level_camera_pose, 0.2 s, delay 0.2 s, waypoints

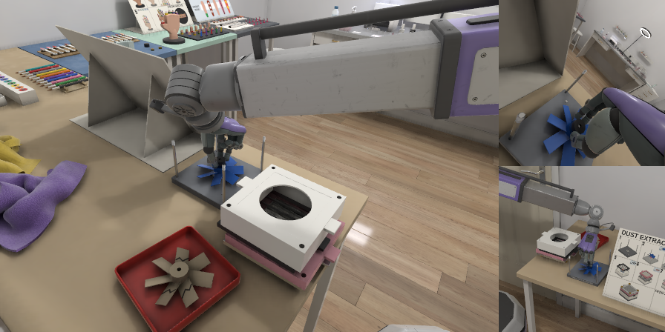R -50 395 577, 1 100 -1, 45 0 89, 22, tips 15 28 122, 24 66 123, 6 65 123, -8 28 65, -17 31 57. Base. Camera 1216, 3 58 81, 100 -5 0
R487599394501600499545500589022t500500500i500500500m500500500r500500500l500500500 B500500500

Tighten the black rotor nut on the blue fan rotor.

R488599394500600500500500600032t499495500i500505500m500506500r500500504l500500504
